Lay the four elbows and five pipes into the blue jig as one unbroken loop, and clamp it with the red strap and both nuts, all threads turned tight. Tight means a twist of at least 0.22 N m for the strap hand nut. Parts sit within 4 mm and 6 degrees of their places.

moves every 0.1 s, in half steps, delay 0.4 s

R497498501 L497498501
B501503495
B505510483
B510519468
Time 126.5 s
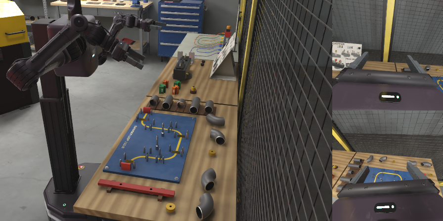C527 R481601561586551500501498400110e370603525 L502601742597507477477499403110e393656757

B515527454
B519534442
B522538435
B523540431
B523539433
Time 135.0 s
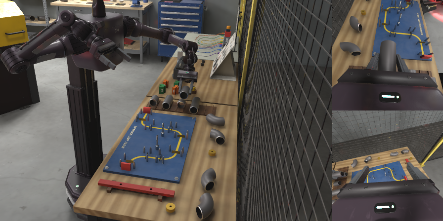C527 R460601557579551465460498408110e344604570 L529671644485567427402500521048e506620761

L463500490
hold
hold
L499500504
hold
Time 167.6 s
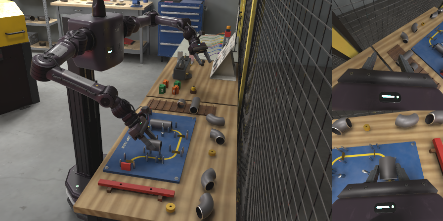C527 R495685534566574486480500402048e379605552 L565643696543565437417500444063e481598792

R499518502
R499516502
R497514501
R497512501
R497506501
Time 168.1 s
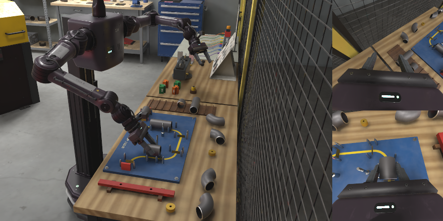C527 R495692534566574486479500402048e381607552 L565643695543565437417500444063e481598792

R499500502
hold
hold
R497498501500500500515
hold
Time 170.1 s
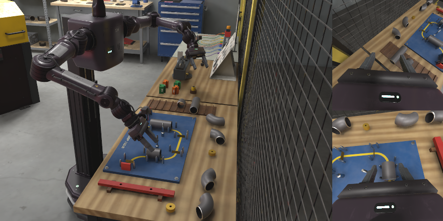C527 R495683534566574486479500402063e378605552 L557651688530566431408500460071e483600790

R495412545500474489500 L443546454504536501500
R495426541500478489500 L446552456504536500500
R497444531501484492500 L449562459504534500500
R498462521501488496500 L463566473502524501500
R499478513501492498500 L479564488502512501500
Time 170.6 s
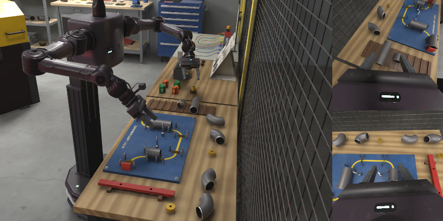C527 R494658541572569495493500400063e370599555 L542664675505568427400500494071e491606784

R499488508 L493546497500504500500
R496494505 L496526500
R497496503 L499510502
L499504502
hold
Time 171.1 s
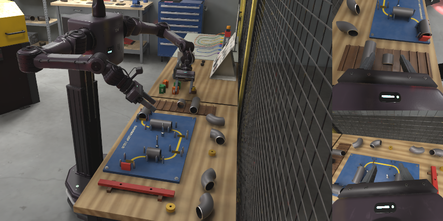C527 R494644548576564506507500400063e366598556 L531682666486571431402500520071e499615775

hold
hold
hold
hold
hold
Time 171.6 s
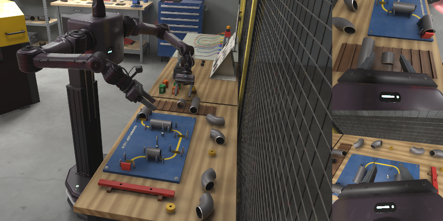C527 R494644548576564506507500400063e366598556 L531685666486570430402500520071e499615774

L499498504
L500498504
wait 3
L496516500
L492534499
L492544499502500501500
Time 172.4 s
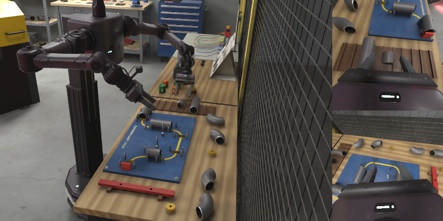C527 R494644548576564506507500400063e366598556 L531684666486570430402500520071e498615775

L496544500500502500460
L497538503500502500460
L499526502501500498460
L499512502
L497504503500500500460
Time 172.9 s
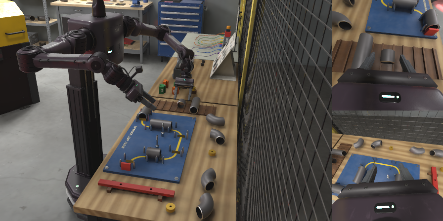C527 R494644548576564506507500400063e366598556 L530692666485571431402500520071e499618773

L499498502500498500460
L499498502500500500490
L499498502500500500490
L499498502500500500490
hold
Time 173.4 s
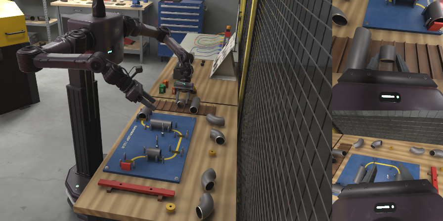C527 R494644548576564506507500400063e366598556 L530697666486571431402500520048e499620772

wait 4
L499480502
L499458502
L497430501
L498410499
L497410501
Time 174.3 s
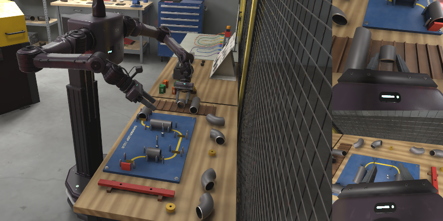C527 R494644548576564506507500400063e366598556 L530697666485571431402500521048e499620772

L497424501
L499448502
L500468500
L500484500
hold
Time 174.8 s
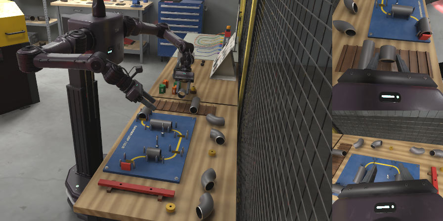C527 R494644548576564506507500400063e366598556 L530679666486571431402500520048e498614775

hold
hold
B501494500
B504483499
B507471499
B510461499
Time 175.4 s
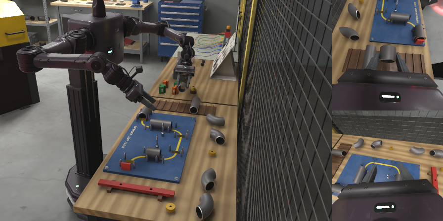C527 R494644548576564506507500400063e366598556 L530671666485571431402500521048e498612776

B512453498
L497496497 B513447497
B513444498
B513443498
B513445498
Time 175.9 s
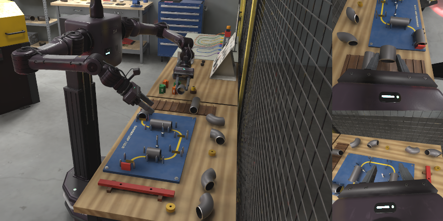C527 R491643538576565505507500400063e363598545 L528671655485571431402500521048e496612764

B513449498
B511456498
B509464498
B506474499
B503486500
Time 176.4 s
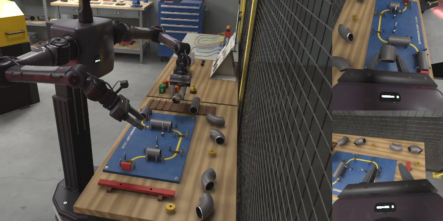C527 R483644506576564505506500400063e355598515 L520671623485571431402500522048e490611733

hold
hold
hold
hold
hold
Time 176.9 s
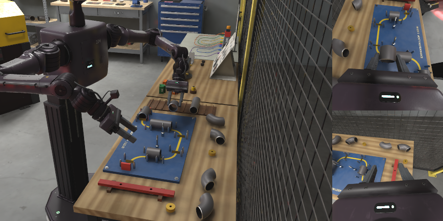C527 R478644487576564505506500400063e350598497 L516671604484571432402500522048e486611716

hold
hold
hold
hold
hold
